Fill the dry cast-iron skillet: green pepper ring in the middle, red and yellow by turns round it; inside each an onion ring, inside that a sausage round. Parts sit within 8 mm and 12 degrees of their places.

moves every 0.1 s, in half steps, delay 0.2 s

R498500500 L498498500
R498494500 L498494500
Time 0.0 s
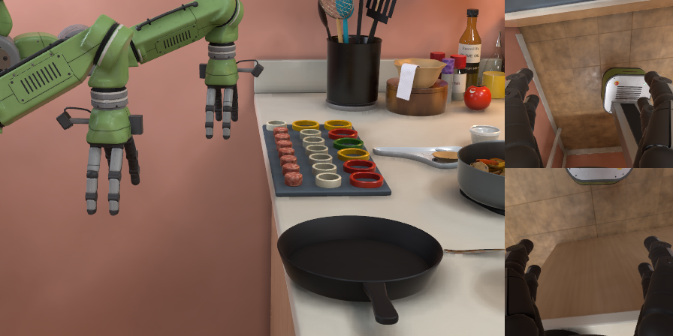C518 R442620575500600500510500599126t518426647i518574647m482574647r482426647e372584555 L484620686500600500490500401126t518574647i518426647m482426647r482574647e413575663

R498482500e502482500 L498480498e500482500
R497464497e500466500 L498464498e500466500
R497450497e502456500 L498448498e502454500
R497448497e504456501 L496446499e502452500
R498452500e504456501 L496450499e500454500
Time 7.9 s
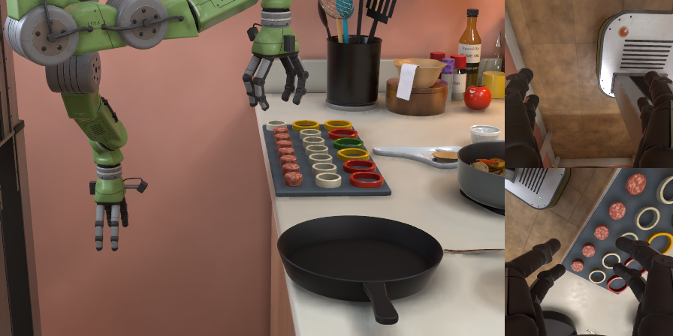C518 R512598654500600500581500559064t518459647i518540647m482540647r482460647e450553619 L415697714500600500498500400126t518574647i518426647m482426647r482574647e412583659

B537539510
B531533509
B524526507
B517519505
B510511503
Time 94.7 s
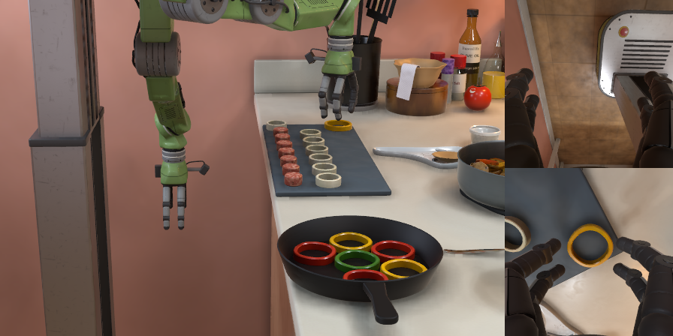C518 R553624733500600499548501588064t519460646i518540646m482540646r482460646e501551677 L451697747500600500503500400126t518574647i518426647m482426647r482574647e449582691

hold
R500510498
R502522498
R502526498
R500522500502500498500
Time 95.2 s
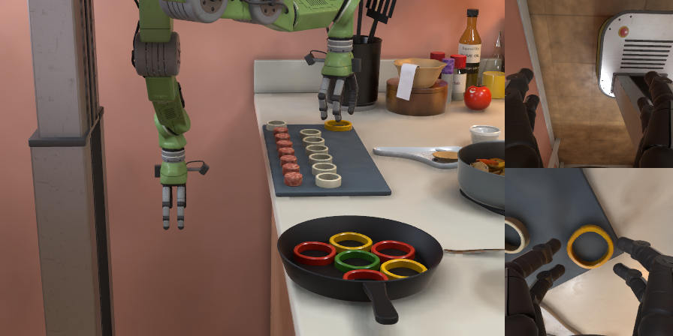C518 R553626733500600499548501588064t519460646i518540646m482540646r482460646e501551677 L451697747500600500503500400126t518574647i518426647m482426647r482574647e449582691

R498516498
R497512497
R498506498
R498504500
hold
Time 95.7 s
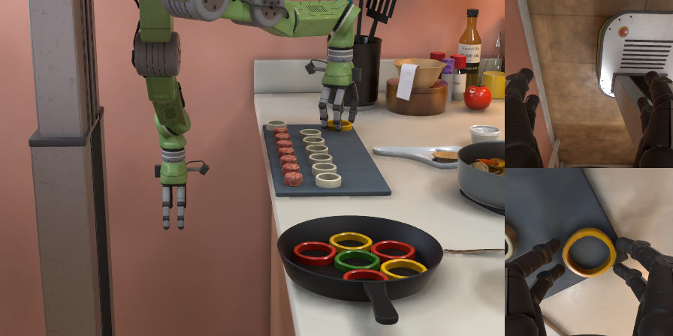C518 R554631733500600500548500588064t519460646i518540646m482540646r482460646e502553678 L451697747500600500503500400126t518574647i518426647m482426647r482574647e449582691

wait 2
Rt500505500i500495500m500495500r500505500
hold
Rt500505500i500495500m500495500r500505500
Rt500505500i500495500m500495500r500505500
Rt500502500i500497500m500497500r500503500
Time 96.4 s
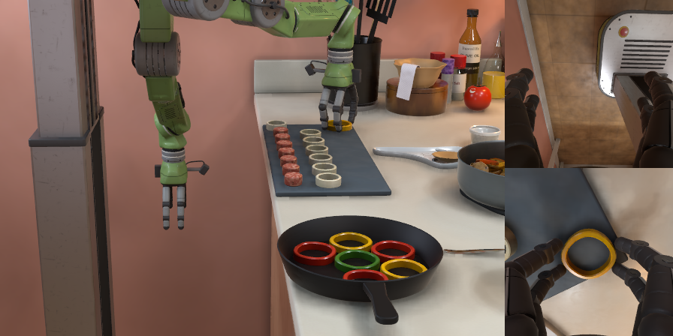C518 R554631733500600500548500588058t519463646i518537646m482537646r482463646e502553678 L451697747500600500503500400126t518574647i518426647m482426647r482574647e449582691

Rt500505499i500492499m500492499r500508499
Rt500505499i500491499m500491499r500509499
Rr500508499
hold
Ri500493499
hold
R498486498m500494499
R498468498
R498450483500498500500
R497442458500494500500
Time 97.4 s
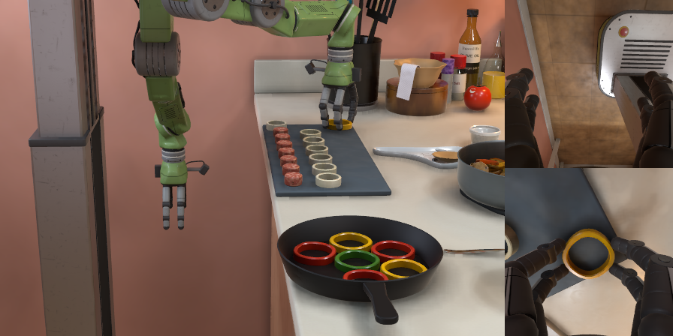C518 R554630733500600500547500588052t519466646i518534646m482534647r482465647e502553678 L451697747500600500503500400126t518574647i518426647m482426647r482574647e449582691

R496450427500492500500
R495468403500488502500
R495486386500486502500
R496496382498484502500
R494500384498484502500e469538429
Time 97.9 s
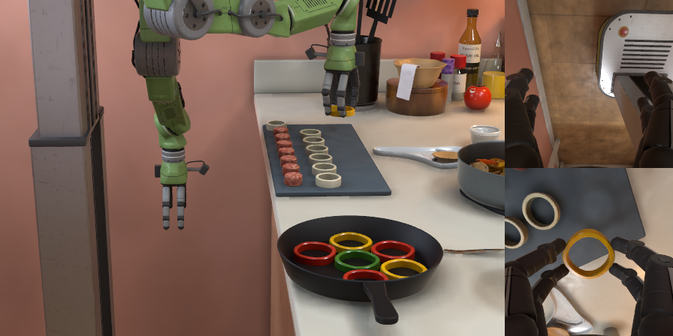C518 R553619721501600501542499591052t519466646i518534646m482534647r482466647e497556667 L451697747500600500503500400126t518574647i518426647m482426647r482574647e449582691

R493502386498484502500
R494502384498486500500
R494500384498486500500
R492500383500484502500
R491500385498484502500
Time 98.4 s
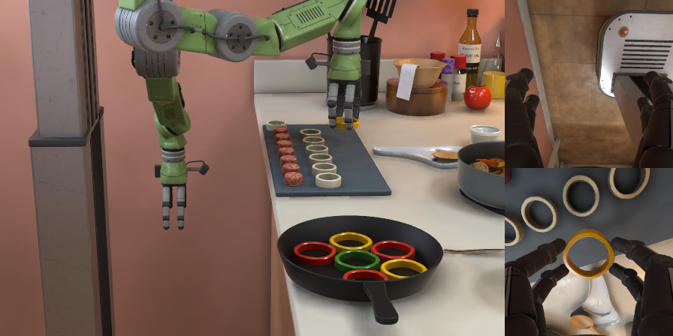C518 R552618688501600501529499596052t519466646i518534646m482534647r482466647e488565649 L451697747500600500503500400126t518574647i518426647m482426647r482574647e449582691

R491500385498486502500
R491502385498486500500
R491502385498484500500
R489500385498484500500e473520465 Le500498500
R489498387498486502500
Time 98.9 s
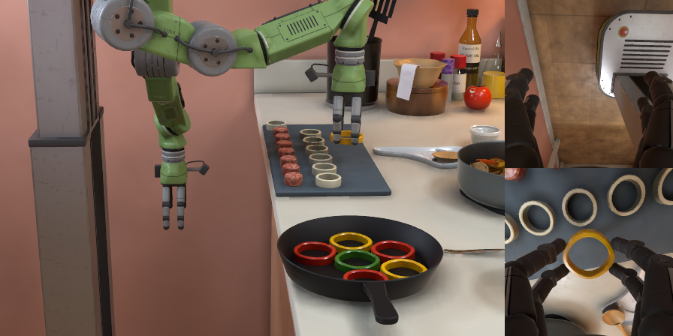C518 R550619659500600501515499599052t519466646i518534646m482534647r482466647e479569636 L451697747500600500503500400126t518574647i518426647m482426647r482574647e449582691

R488500389498486502500
R486500388498486500500
R487500386498484500500
R484500388498484500500
R484500388498486500500
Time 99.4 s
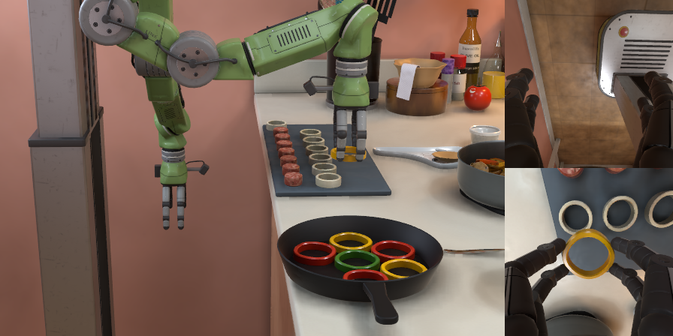C518 R548618633500600501503499600052t519466646i518534646m482534647r482466647e473572628 L451697747500600500503500400126t518574647i518426647m482426647r482574647e449582691

R484500390498486502500
R484500388498486502500
R482500387498484500500
R482500389498484500500
R482498391498486500500
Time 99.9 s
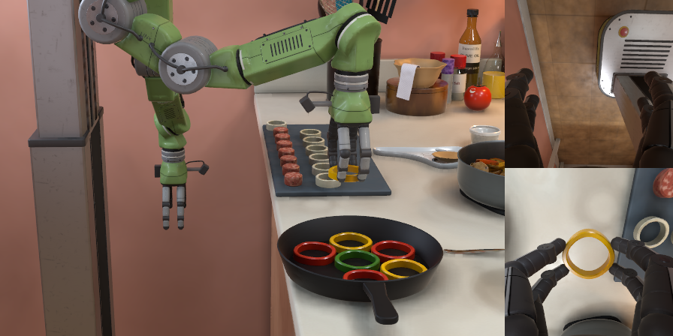C518 R543619601500600501488499599052t519466646i518534646m482534647r482466647e472574622 L451697747500600500503500400126t518574647i518426647m482426647r482574647e449582691

R480498391498486500500
R478498388498486500500
R476500390498484500500
R475498392498484500500
R473498391498486502500
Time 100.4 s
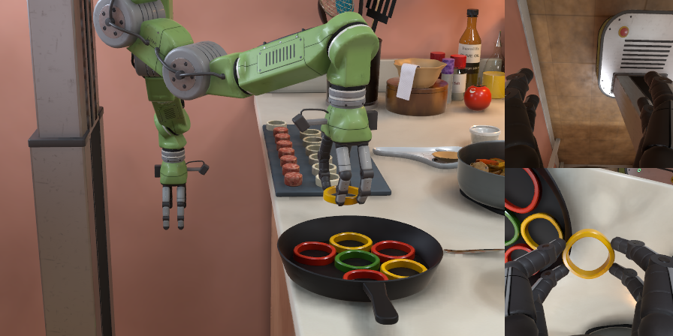C518 R538619572500600501475499597052t519466646i518534646m482534647r482466647e475575613 L451697746500600500503500400126t518574647i518426647m482426647r482574647e449582691

R471498391498486502500
R471498391498486500500
R471498395496484499500
R471500401496484499500
R473506418498486500500
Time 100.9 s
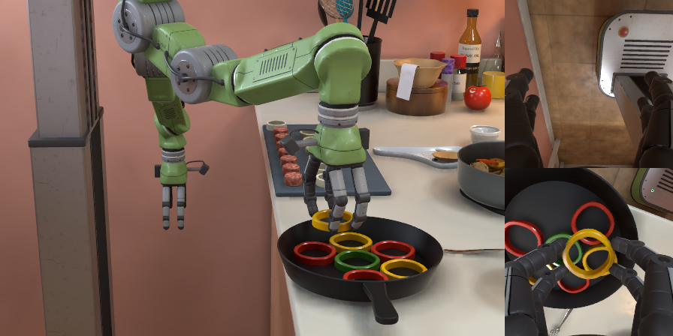C518 R531619543500600502462498593052t519466646i518534646m482534647r482466647e480574599 L451697746500600500503500400126t518574647i518426647m482426647r482574647e449582691

R480512442498490500500
R489514469498494500500
R496510489
R498506500
hold
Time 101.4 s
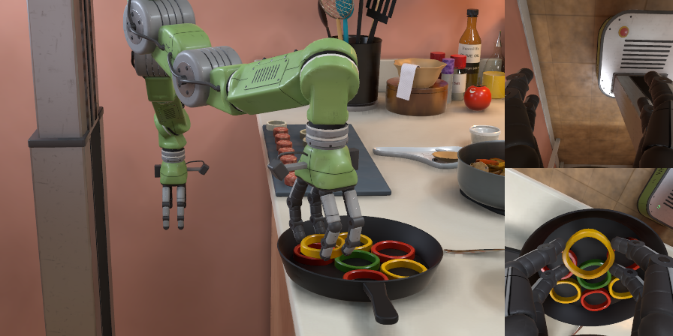C518 R526622527500600501453499588052t519466646i518534646m482534647r482466647e482572588 L451697746500600500503500400126t518574647i518426647m482426647r482574647e449582691

R500500502498500500500
R500498502
hold
hold
hold
hold
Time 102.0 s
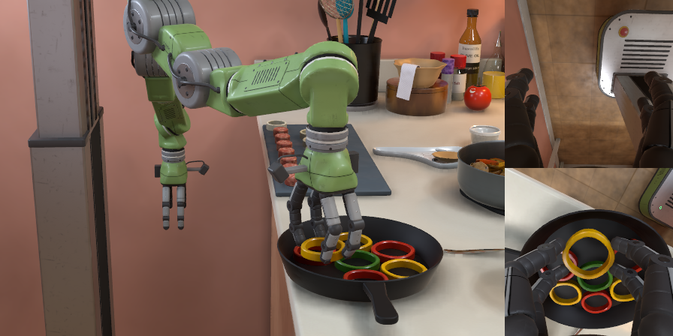C518 R526623527500600500453500588052t519466646i518534646m482534647r482466647e482573588 L451697746500600500503500400126t518574647i518426647m482426647r482574647e449582691

R497496505
hold
hold
hold
R497510503e498496502 Le500490508
R495522503
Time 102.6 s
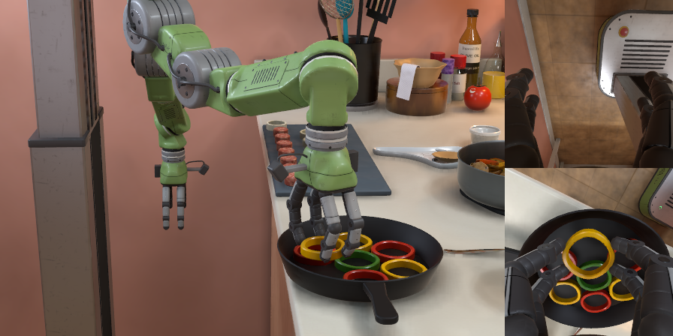C518 R526623527500600500453500588052t519466646i518534646m482534647r482466647e481573589 L451697746500600500503500400126t518574647i518426647m482426647r482574647e449582691

R495526503
R495524503
R498516502
R498512502
hold
